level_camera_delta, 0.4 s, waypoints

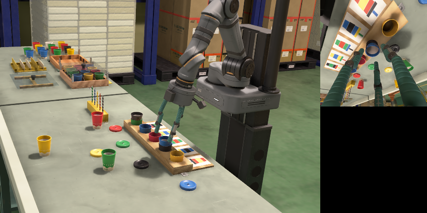R 62 609 1396, -23 97 4, 30 11 -95, 63. Base. Camera 706, 2 34 94, 100 -6 0

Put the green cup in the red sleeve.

R364492420496499482500 B500500500
